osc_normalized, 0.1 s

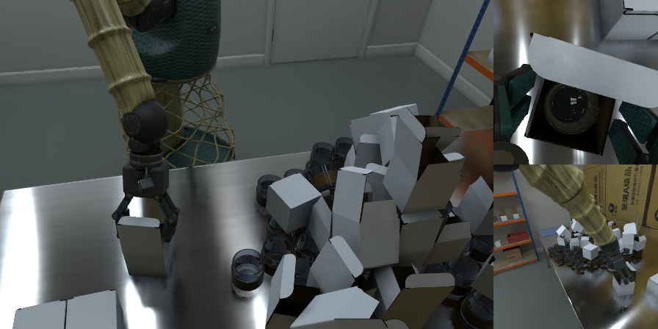R 592 -799 109, 19 -37 -91, -89 -46 0, 86. Camera 1022 -1154 768, -37 65 -66, 85 52 4

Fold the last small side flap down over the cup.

[-0.006, 0.006, 0.017, 0.004, -0.002, 0.000, 0.04]
